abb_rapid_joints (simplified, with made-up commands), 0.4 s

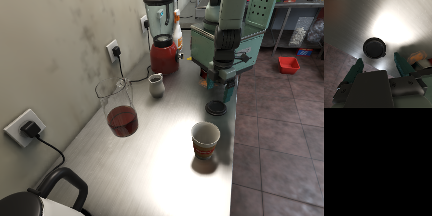R joints -53 42 0 142 -2 -3 55, 175 201 79, 0 0 -100, 0 -100 0, 91. Camera 585 618 534, -26 -68 -68, -89 44 -9
MoveAbsJ [-53.1,41.8,-0.2,141.5,-1.8,-3.4,54.7], v10, fine, tool0;
g_MoveTo 91.0;

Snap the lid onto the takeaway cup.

MoveAbsJ [-53.0,43.6,-0.2,140.0,-1.7,-3.7,54.6], v20, fine, tool0;
